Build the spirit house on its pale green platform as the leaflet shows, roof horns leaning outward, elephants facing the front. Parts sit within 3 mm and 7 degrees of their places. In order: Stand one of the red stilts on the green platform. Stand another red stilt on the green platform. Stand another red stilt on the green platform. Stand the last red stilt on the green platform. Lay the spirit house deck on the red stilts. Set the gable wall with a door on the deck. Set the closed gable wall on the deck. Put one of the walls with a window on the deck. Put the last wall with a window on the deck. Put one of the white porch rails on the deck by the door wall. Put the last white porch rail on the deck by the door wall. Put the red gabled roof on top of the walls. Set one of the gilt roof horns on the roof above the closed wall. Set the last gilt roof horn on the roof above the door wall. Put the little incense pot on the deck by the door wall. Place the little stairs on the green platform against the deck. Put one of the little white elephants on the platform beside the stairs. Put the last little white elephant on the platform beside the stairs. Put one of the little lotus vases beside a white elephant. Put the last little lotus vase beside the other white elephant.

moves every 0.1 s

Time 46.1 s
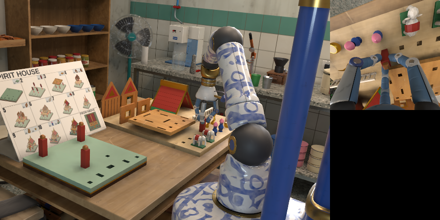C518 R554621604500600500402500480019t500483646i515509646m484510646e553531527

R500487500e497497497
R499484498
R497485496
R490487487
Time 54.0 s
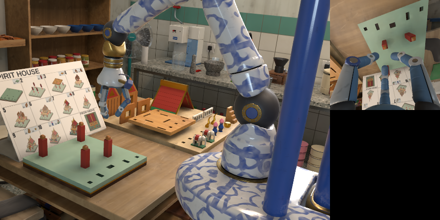C518 R467593523497600501402497482032t500476647i521512646m479512646e529490485

B483480500
B478474500
B474469501
B470465501
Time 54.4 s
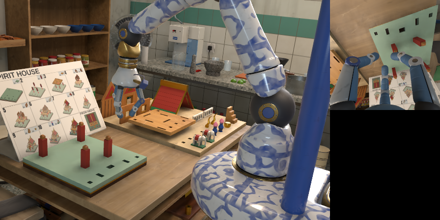C518 R480593527497600501402497481032t500476647i521512646m479512646e542490489

B468462501
B467461500
B468462500
B469464500
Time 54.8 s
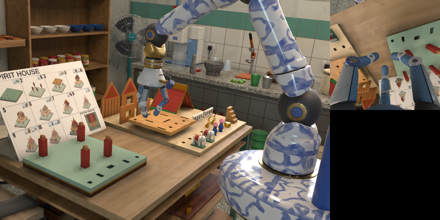C518 R500593533497600501402497481032t500476647i521512646m479512646e562490495

B472468500
B477473500
B483479500
B489486501
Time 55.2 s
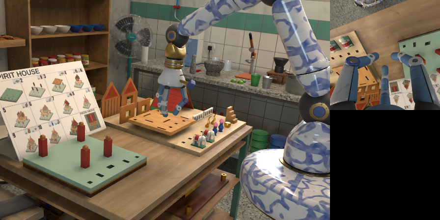C518 R514593537497600501402497481032t500476647i521512646m479512646e576490500

B494494500
hold
hold
hold
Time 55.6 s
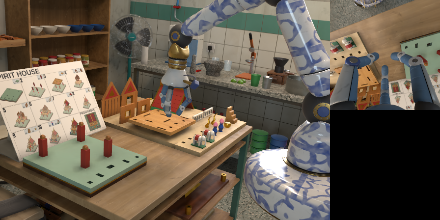C518 R516593538497600501402497481032t500476647i521512646m479512646e579490500

hold
hold
hold
R501501504501501500500
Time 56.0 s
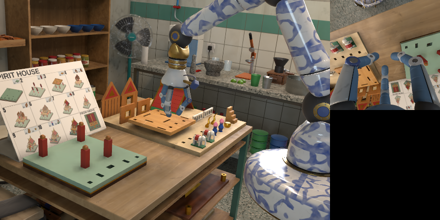C518 R516593538497600501402497481032t500476647i521512646m479512646e578490500

R502506514504504502500
R503512529507508504500e500502508
R506517544511513506500e500504513
R510520556514516509500e501505516
